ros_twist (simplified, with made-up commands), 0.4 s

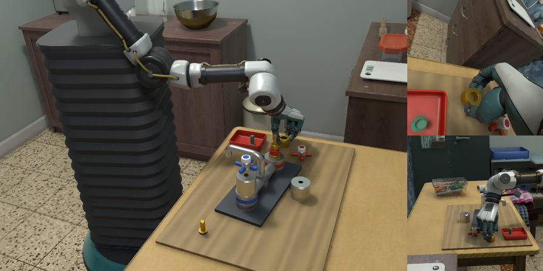R 551 -154 33, 0 -1 -100, 70 71 -1, 31, tips 15 23 124, 24 69 125, 6 69 126, -10 42 56, -22 42 51. Base. Camera 512 -1253 682, -16 85 -50, 99 15 -7

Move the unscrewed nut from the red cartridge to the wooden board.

twist: {linear: {x: -0.001, y: -0.002, z: 0.030}, angular: {x: 0.00, y: 0.00, z: -0.01}}
gripper: {position: 0.046}
thumb: {thumb_x: 0.000, thumb_y: -0.030, thumb_z: 0.003}
index: {index_x: 0.001, index_y: 0.024, index_z: 0.001}
middle: {middle_x: 0.001, middle_y: 0.030, middle_z: 0.002}
ring: {ring_x: 0.002, ring_y: -0.005, ring_z: 0.007}
little: {little_x: -0.001, little_y: -0.004, little_z: 0.006}
cmd_vel: {linear: {x: 0.000, y: 0.000}, angular: {z: 0.000}}
